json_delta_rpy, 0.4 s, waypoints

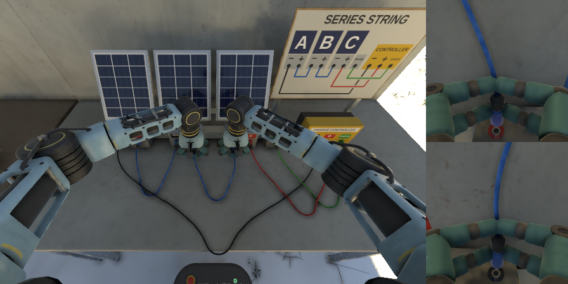R 516 -77 908, -2 0 -100, -5 100 0, 0, tips 19 -4 106, 19 5 106, -19 13 108, -19 -12 107. L 516 74 908, 2 0 -100, 0 100 0, 0, tips 19 4 106, 19 -5 107, -19 -12 107, -19 12 107. Base. Head 0 51. Camera 131 0 1459, 63 0 -78, 0 -100 0

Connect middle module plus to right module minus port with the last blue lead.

{"right": {"position": {"x": 19.4, "y": -0.9, "z": 0.7}, "rotation": {"roll": 0.1, "pitch": -0.5, "yaw": 0.2}, "thumb": {"thumb_x": 0.0, "thumb_y": 14.6, "thumb_z": -14.4}, "index": {"index_x": 0.0, "index_y": -20.9, "index_z": -25.6}, "middle": {"middle_x": 0.0, "middle_y": -24.0, "middle_z": -27.0}, "ring": {"ring_x": 0.0, "ring_y": 22.8, "ring_z": -25.9}}, "left": {"position": {"x": 19.6, "y": -1.0, "z": 0.6}, "rotation": {"roll": 0.0, "pitch": 0.2, "yaw": 0.4}, "thumb": {"thumb_x": 0.0, "thumb_y": -14.0, "thumb_z": -14.3}, "index": {"index_x": 0.0, "index_y": 21.8, "index_z": -25.4}, "middle": {"middle_x": 0.0, "middle_y": 23.0, "middle_z": -25.0}, "ring": {"ring_x": 0.0, "ring_y": -23.8, "ring_z": -26.0}}}
